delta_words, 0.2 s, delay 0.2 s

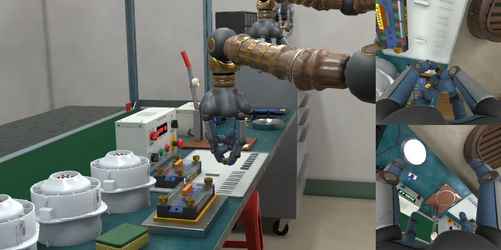R 295 151 1984, 0 100 0, -32 0 -95, 195, tips 0 -110 179, 109 0 179, 0 109 179, -109 0 179. L 86 323 1270, 0 100 0, 78 0 62, 0, tips 0 -16 153, 17 0 180, 0 25 112, -18 0 181. Base. Camera 426, -1 18 98, 100 3 0

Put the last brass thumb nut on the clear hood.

R right 0t500500500m500500500r500500500 L left 47 up 4 near 30 ccw 35t500498499i495500497m500501501r505500498 B500500500
